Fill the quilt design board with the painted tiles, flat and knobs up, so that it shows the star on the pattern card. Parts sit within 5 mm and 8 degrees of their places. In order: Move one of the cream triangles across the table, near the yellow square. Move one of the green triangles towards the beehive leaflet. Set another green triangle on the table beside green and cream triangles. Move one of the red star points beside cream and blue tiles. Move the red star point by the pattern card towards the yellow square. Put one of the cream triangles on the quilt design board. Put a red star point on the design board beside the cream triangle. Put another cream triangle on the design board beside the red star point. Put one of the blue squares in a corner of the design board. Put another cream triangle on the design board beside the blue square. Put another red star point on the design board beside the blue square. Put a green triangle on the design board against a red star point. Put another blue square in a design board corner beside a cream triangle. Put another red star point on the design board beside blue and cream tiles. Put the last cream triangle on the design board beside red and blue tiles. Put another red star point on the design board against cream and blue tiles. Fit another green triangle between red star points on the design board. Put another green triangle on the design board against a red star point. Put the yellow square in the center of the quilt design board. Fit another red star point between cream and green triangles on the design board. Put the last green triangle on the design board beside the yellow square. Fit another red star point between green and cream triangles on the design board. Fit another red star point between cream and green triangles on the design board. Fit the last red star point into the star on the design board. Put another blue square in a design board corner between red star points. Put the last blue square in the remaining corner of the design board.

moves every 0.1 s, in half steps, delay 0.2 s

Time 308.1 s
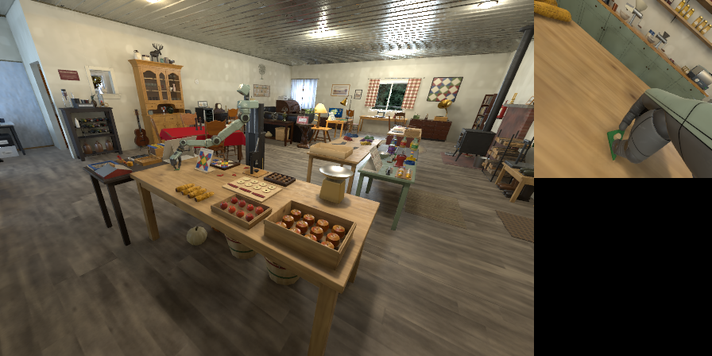C522 R272679748499600500449499414010t520535648i521577650m508552589r486548579e363618810

R500500500
Rt500501500i500499500
Rt500504500i500496500
hold
Rt499504500i500495500
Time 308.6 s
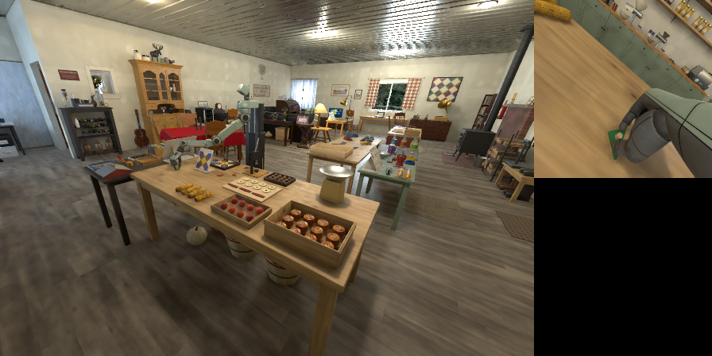C522 R272679747499600500449499414008t520537648i521576650m508552589r486548579e363618810

Rt500504500i501495500
Rt500504500i501495500
Rt500504500i500495500
Rt500501499i500498499
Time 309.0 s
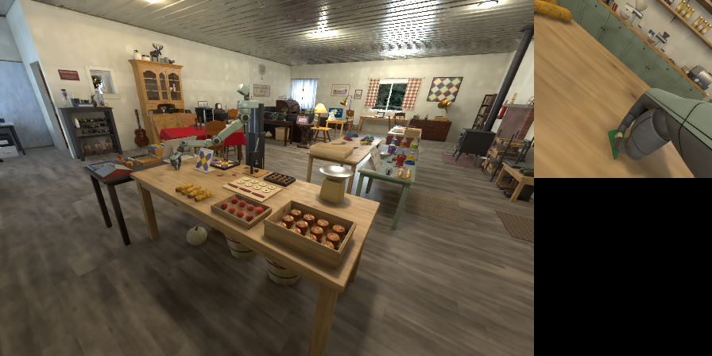C522 R272679747499600500449499414001t520541649i522570650m508552589r486548579e363618810

Rt501504498i501495498m500500498r500500498
Ri501496498m500500496r500500496
R500496500t501506499i501495499
R501472502t500505499m500500496r500500496
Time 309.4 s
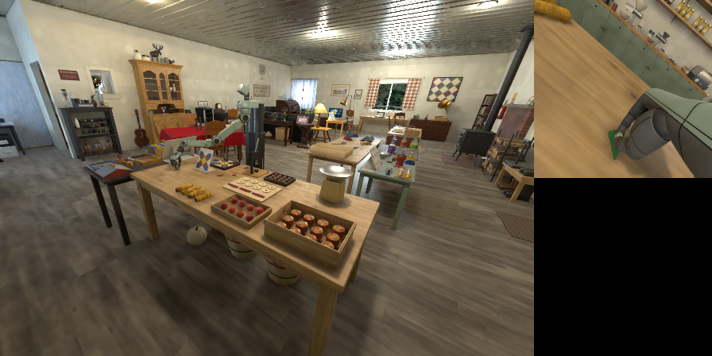C522 R272679747499600500449499414000t520542648i522569650m508552587r486548577e363618810

R503446503m500500496r500500497
R513432519m500500496r500501497
R523430533
R534436546
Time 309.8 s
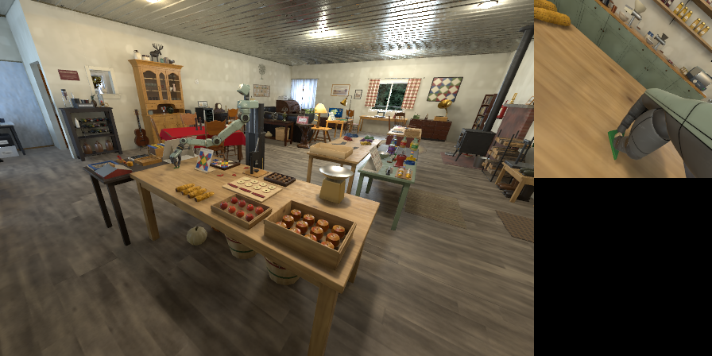C522 R274669749498600499449499414000t520542648i522569650m508552582r486549573e364621811

R540444557m500501499r500501499
R540458557
R531472545
R519484529
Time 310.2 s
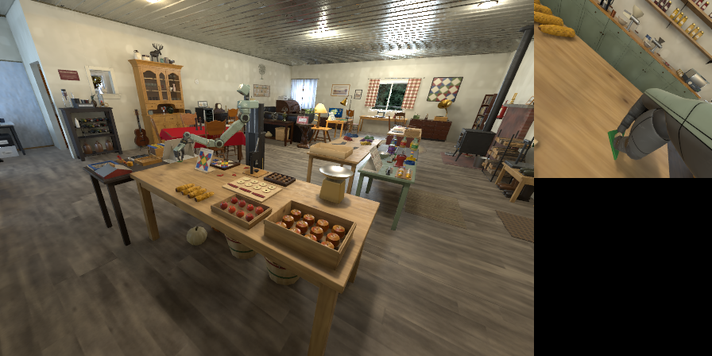C522 R282657760498600499449498414000t520542648i522569650m508553581r486550572e370629817

hold
R501500502
hold
hold
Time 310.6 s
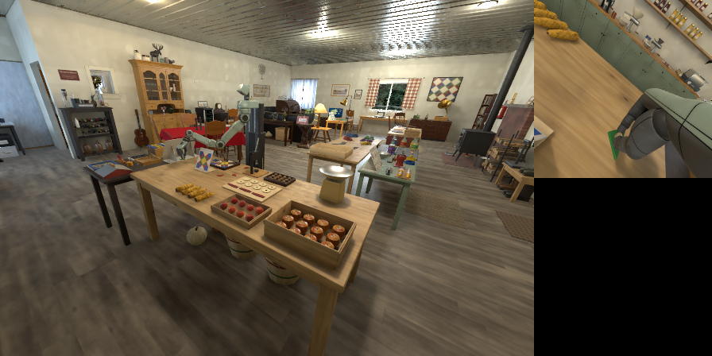C522 R284655764499600499449499414000t520542648i522569650m508553580r486550572e371631819

B497500500
B488500500
B475500500
B463500500
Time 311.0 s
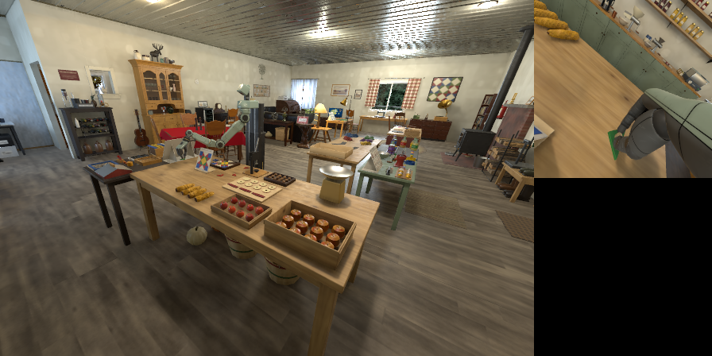C522 R285655765499600500449499414000t520542648i522569650m508553580r486550572e372630821

B454500500
B449500500
B448500500
B450500501
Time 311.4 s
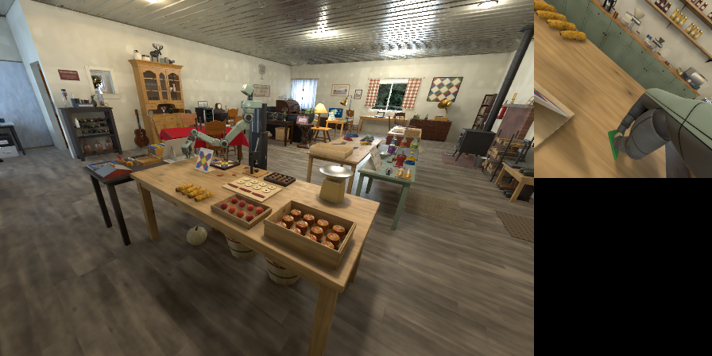C522 R297655781499600500449499414000t520542648i522569650m508553580r486550572e383630836

B456500501
B465500500
B476500500
R498504496
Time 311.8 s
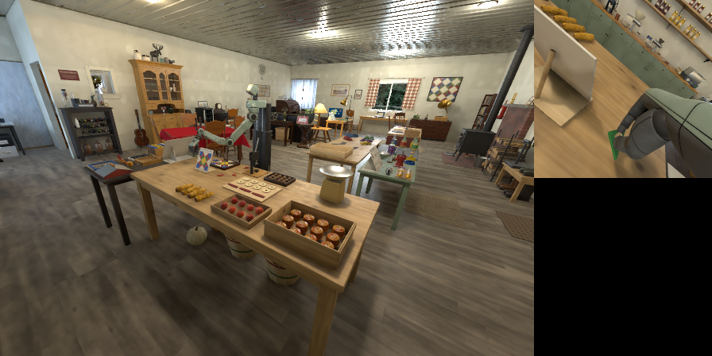C522 R308654797499600499449499414000t520542648i522569650m508553580r486550572e395630852

hold
hold
hold
hold
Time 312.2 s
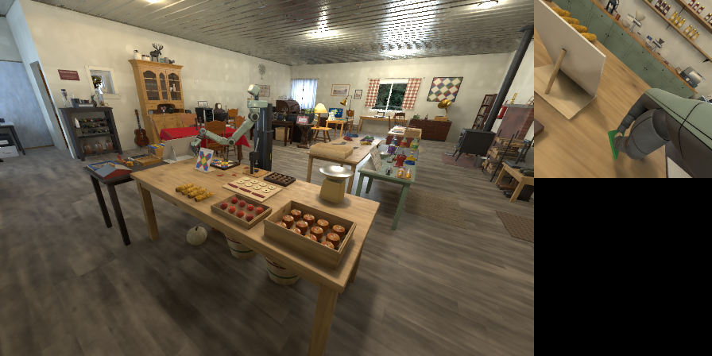C522 R309655798499600500449499414000t520542648i522569650m508553580r486550572e396631854

R529500502500494500500
R558508498500488500500
R585512495500482500500
R603512496500476500500
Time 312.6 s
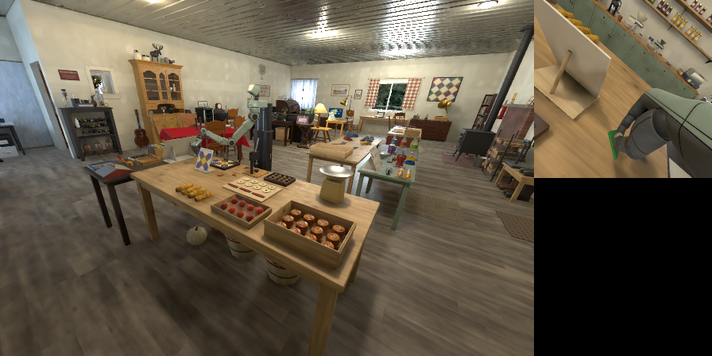C522 R315656798499600499453499412000t520542648i522569650m508553580r486550572e400634854

R610512497502474499500
R611512499501476497500
R610514497501476497500
R612514497501474497500
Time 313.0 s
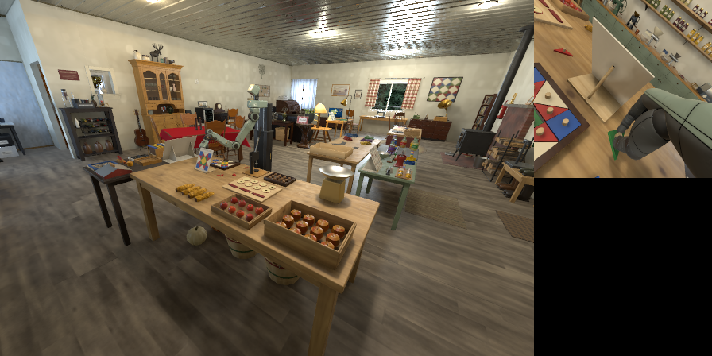C522 R338658798498600499469499405000t520542648i522569650m508553580r486550572e413644857

R612514497501474497500
R612514497501474497500
R610512497501474497500
R611512499501474497500
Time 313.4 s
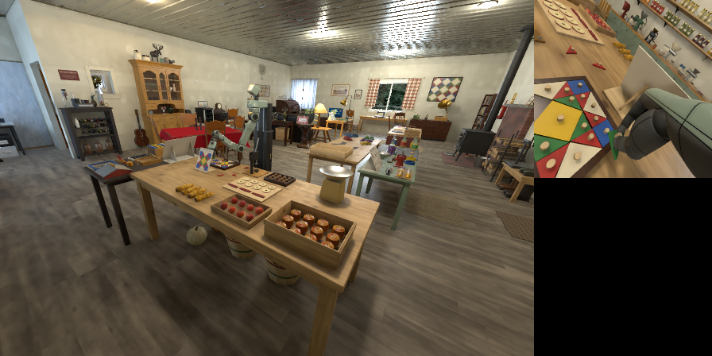C522 R362661797498600499487499401000t520542648i522569650m508553580r486550572e427651859

R611514499501474497500
R610514497501476497500
R604512498501478497500
R591512497501480497500
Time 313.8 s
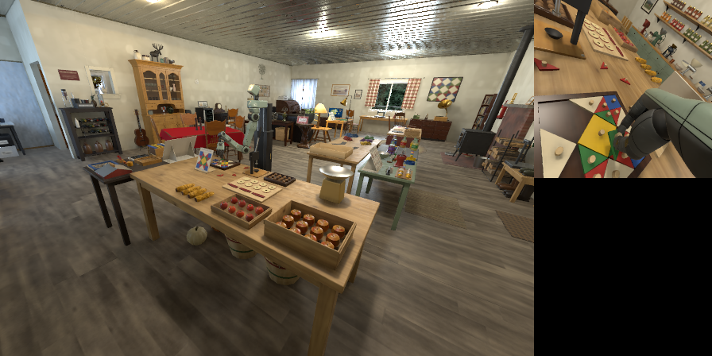C522 R386664796498600500506500400000t520542648i522569650m508553580r486550572e440656863

R558522498499486498500
R526528499499492498500t501504499
R509520500
hold
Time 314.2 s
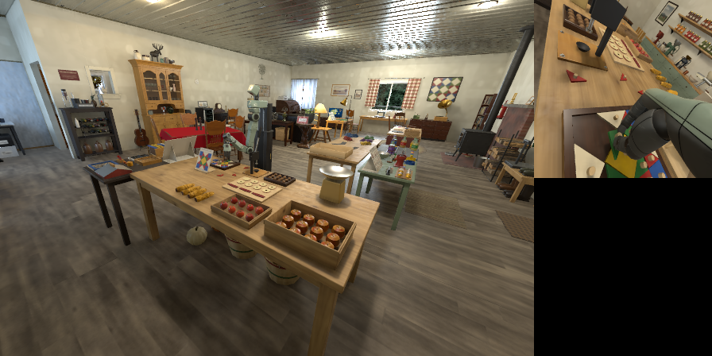C522 R400668796498600499516500401000t520542648i522569650m508553580r486550572e449658867

hold
hold
R502510499499502498500
R503522501
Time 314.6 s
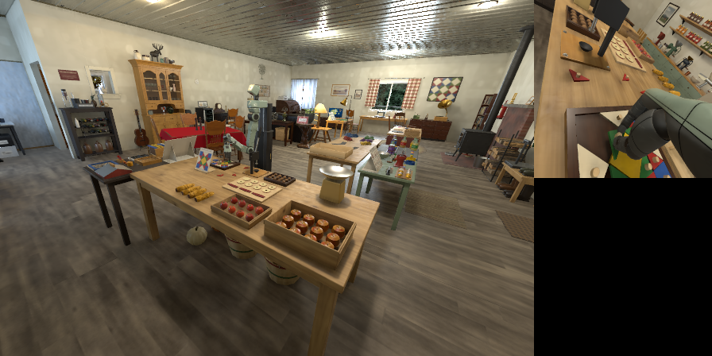C522 R400669796499600499517500401000t520542648i522569650m508553580r486550572e449658867

R503522501500502500500
R500514500
R500510500
R500508500
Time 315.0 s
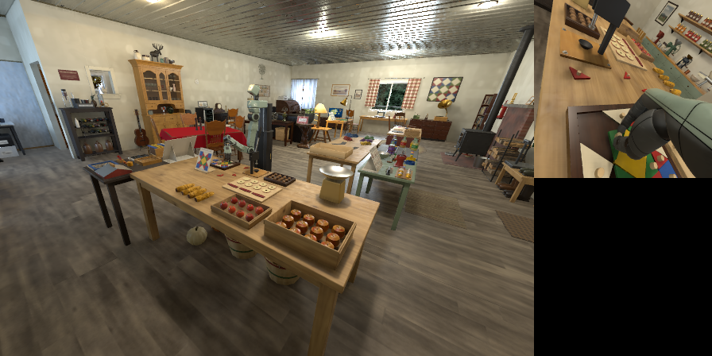C522 R401673796499600499515499401000t520542648i522569650m508553580r486550572e452659869

R498506501
R498504501500498500500
hold
R500502500
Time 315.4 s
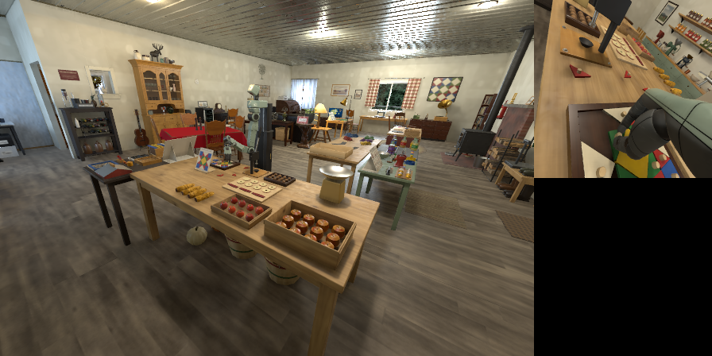C522 R400674796499600499516499401000t520542648i522569650m508553580r486550572e452659869

hold
hold
hold
Rt500502499i500498499
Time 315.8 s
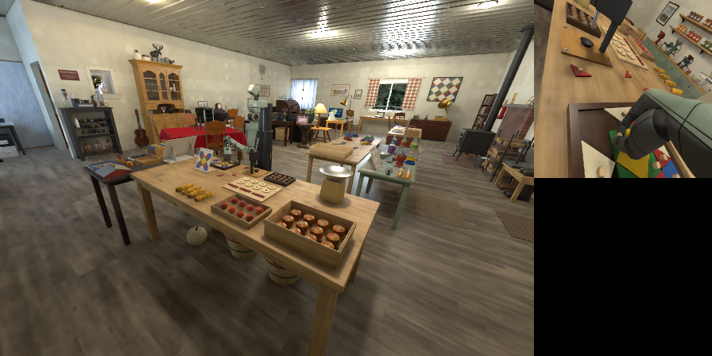C522 R400675796499600499516499401000t520542648i522569650m508553580r486550572e452659869

R500498500t499500500i500499500
Rt500499500i500501500
Ri500501500
Rt501499500i500501500
Ri500502500
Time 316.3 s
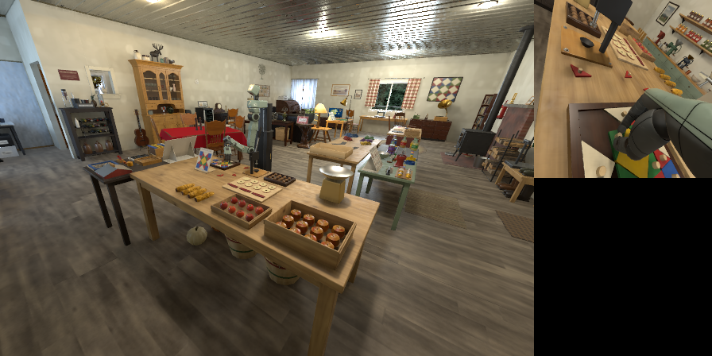C522 R400674796499600499516499401002t519540649i522570650m508553580r486550572e452659869

R500498500t500495500i499505500
R499494498i499506500m500500503r500499504
R500474496t500497500m500501504r500499506
R499456487500504500500m500501504r500499506
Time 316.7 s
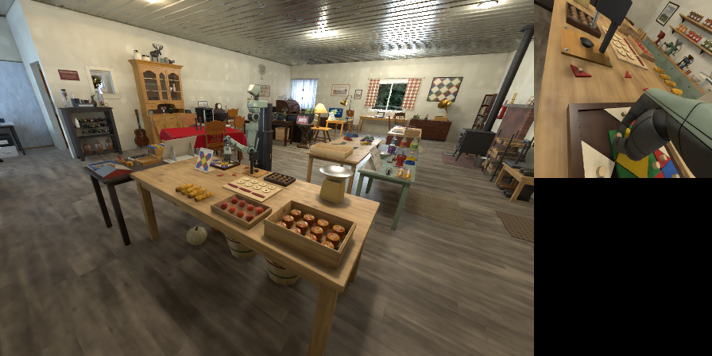C522 R400674796499600499516499401006t520538648i521573650m508553581r486550572e452659869

R496458460500518500500m500500503r500499504
R494472431500530500500m500500503
R494486417500534500500
R493494415500536500500m500500502r500500501
